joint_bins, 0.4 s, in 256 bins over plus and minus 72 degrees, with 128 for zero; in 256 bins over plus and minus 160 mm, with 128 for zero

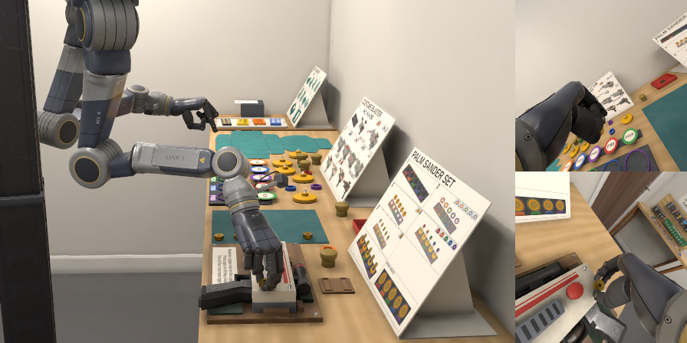R joints 77 -11 -45 97 -36 -65 52, 341 -415 63, 0 1 -100, 20 -98 -1, 16, tips 14 31 124, 24 61 125, 6 62 125, -10 42 56, -22 42 51. L joints 26 -20 16 112 78 -58 -79, 410 275 219, 62 -16 -76, -74 20 -65, 0, tips 21 -44 80, 17 -48 125, 6 -44 74, -10 -40 66, -22 -39 59. Torso joints 797. Base. Camera -35 -1524 614, 30 92 -27, 95 -30 1

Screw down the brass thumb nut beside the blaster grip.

115 161 107 109 143 74 205 47 125 116 131 130 137 131 128 136 130 128 127 128 128 128 128 128 128 128 128 128 128 128 0 128 128 128 128 128 128 128 128 128 128 128 128 128 128 128 128 128 128 128
